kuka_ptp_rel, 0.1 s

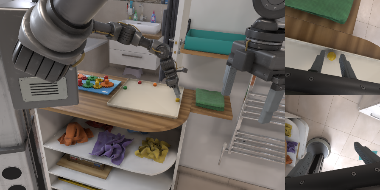R joints -30 137 33 101 -74 37 132, 476 -436 414, 0 0 -100, 0 -100 0, 110. L joints 76 31 -98 57 -45 -1 -94, 715 289 51, 38 -22 -90, -50 -87 0, 38. Torso joints 790. Base. Camera 140 -755 619, 28 85 -45, 96 -28 6

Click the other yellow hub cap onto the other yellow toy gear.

R: PTP_REL {A1 0.04, A2 0.01, A3 0.03, A4 0.07, A5 -0.02, A6 0.00, A7 0.07}
L: PTP_REL {A1 -0.38, A2 -0.18, A3 -0.08, A4 -0.47, A5 0.42, A6 0.11, A7 -0.24}
